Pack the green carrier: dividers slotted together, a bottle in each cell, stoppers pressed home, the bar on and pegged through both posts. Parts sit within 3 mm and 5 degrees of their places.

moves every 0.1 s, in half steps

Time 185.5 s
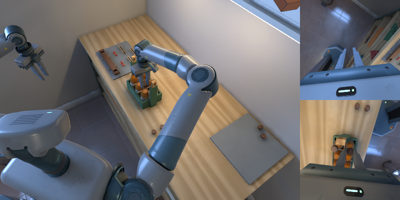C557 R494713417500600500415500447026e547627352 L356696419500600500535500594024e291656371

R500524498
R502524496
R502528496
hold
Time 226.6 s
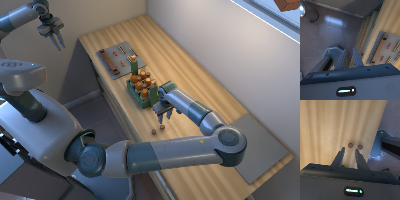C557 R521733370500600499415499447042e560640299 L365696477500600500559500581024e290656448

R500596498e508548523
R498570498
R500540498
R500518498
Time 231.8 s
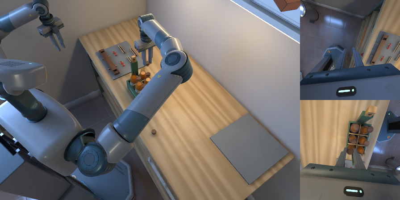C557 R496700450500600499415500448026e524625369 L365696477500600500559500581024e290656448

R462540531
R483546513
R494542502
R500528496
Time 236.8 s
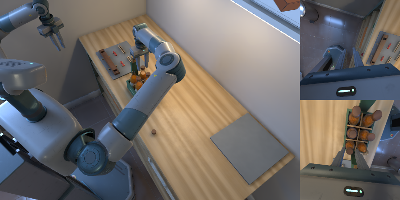C557 R490716454500600500415500448042e521634376 L365696477500600500559500581024e290656448

R500476496
R500452496
R499438486
R498438470e506460476
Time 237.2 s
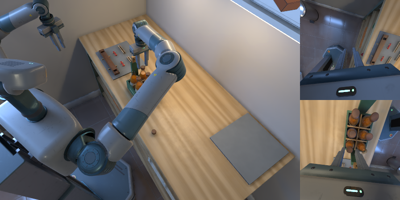C557 R490710454500600500415500448042e521631375 L365696477500600500559500581024e290656448

R495450435e525456456
R491462405e541456439
R489478379e554462426
R490490365e558468418
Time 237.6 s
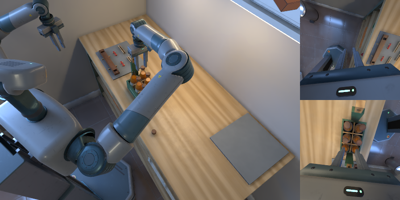C557 R489703440501600500415501448042e528623365 L365696477500600500559500581024e290656448

R491502359e558476416
R495510357e557484414
R499518359498500502500e554492416
R507526360e553500414
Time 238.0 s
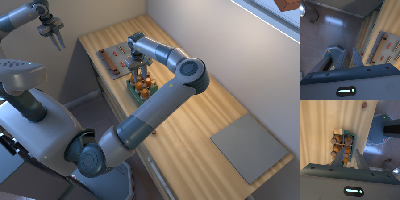C557 R488704420501600501415501448042e537619349 L365696477500600500559500581024e290656448

R518536363e555510412
R528546368e555522410
R538554374e555532410
R543560379e553540408
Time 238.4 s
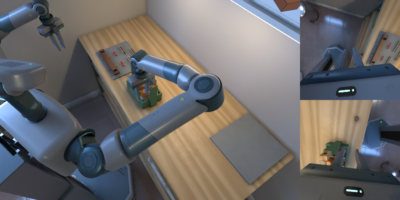C557 R492712395500600501415501448042e547621334 L365696477500600500559500581024e290656448

R549566385e551548406
R550572389e547554403
R552578394e543562403
R552582400e539566403
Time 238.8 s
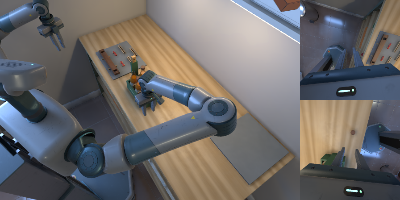C557 R501724376500600500415500448042e556630316 L365696477500600500559500581024e290656448

R547588411e533568414
R540594425e525568432
R526586450
R514570473
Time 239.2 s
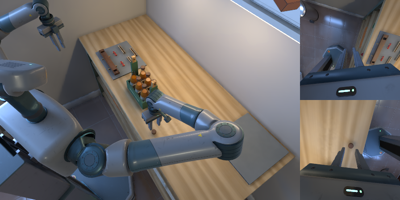C557 R508738364500600500415500448042e560641304 L365696477500600500559500581024e290656448

R505542490
R500520496
hold
hold
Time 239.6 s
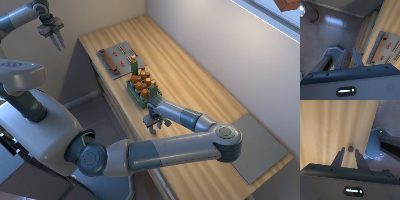C557 R509745362500600500415500448042e561645304 L365696477500600500559500581024e290656448

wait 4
R500498500
hold
hold
hold
R494518498
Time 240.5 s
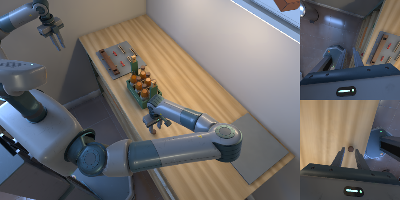C557 R509745362500600500415500448042e561645304 L365696477500600500559500581024e290656448

R490536497
R490550497e505544518
R496548500e505552510
R500532498e504544500
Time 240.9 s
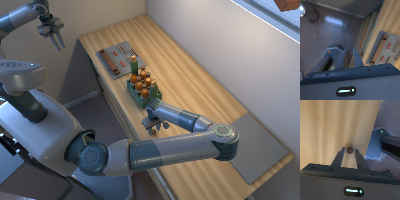C557 R507753362500600499415500448042e562651307 L365696477500600500559500581024e290656448

Re502522498
R500504498
R498500498
hold
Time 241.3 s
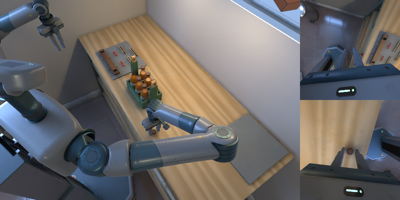C557 R507754362500600500415500448042e562654306 L365696477500600500559500581024e290656448

R500498498500500500460
R500498498500500500460
R500498498500500500460
hold
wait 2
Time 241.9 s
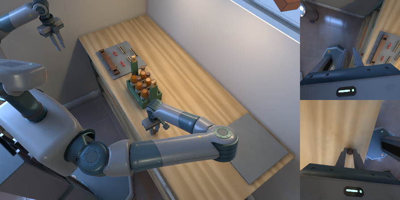C557 R507754362500600500415500448026e562654306 L365696477500600500559500581024e290656448

R498474498
R496448502
R487420519
R475406540e487438541
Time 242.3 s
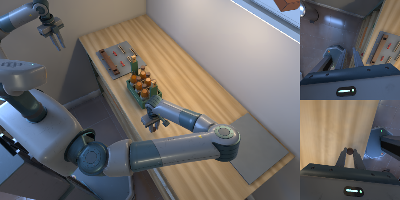C557 R506745364500600500415500448026e562650306 L365696477500600500559500581024e290656448

R461402561e481432569
R454404577e471430588
R449410586e467434594
R445414590e461438597
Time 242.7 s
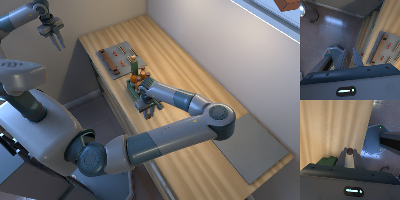C557 R499729378500600499415500448026e557638319 L365696477500600500559500581024e290656448

R445416592e457442595
R445420594e453446593
R446424598e451454589
R450428603e445458588
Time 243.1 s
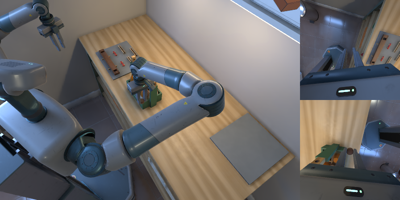C557 R489716395500600499415500448026e549628335 L365696477500600500559500581024e290656448

R454432609e443464586
R458438611e439470586
R463446618
R467452622
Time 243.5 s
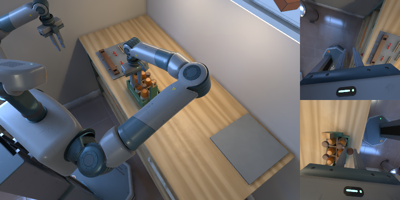C557 R483706412500600499415499448026e539623350 L365696477500600500559500581024e290656448

R472460626
R475470624
R479484619
R482498607
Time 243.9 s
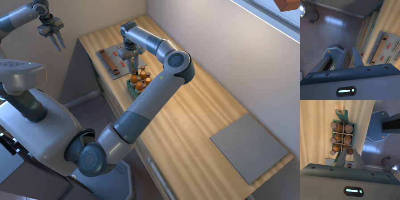C557 R477701436500600498415499448026e527623365 L365696477500600500559500581024e290656448

R488518579
R492536552
R498546522
R502542506
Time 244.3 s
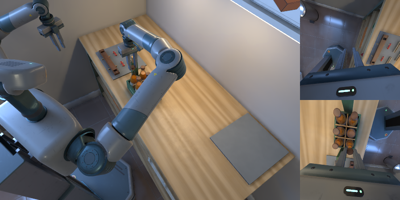C557 R476706445500600499415500448026e521628373 L365696477500600500559500581024e290656448

R502528498
R500514496502500500500
hold
hold
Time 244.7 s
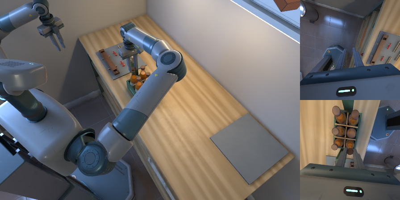C557 R476710445500600500415500448026e522630374 L365696477500600500559500581024e290656448

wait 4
R502496496
hold
hold
R500498496
hold
hold
R500508496
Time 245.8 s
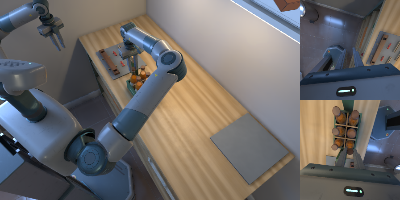C557 R476709445500600500415500448026e522630374 L365696477500600500559500581024e290656448

R498518498e496506506
R498526498
R500526498
R500526496
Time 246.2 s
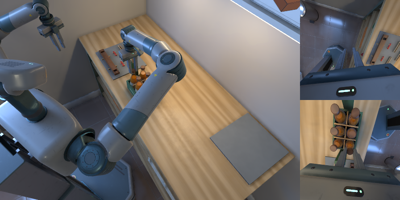C557 R476714445500600500415500448026e521631374 L365696477500600500559500581024e290656448

R500524496
R500524496
R500526496
R500528496
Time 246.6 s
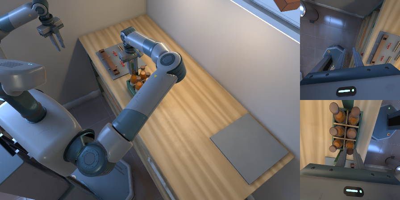C557 R476715445500600501415501448026e522632374 L364696477500600500559500581024e290656448

hold
hold
R500520496
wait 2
R500508496
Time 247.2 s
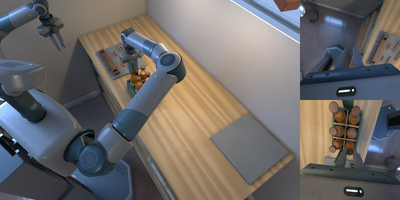C557 R476716445500600501415501448026e522633375 L365696477500600500559500581024e290656448

R500498496
R500488496
R500480496
hold
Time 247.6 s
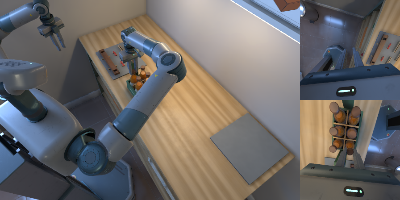C557 R476715445500600500415500448026e522633374 L365697477500600500559500581024e290656448

R500482496
hold
hold
R500496498
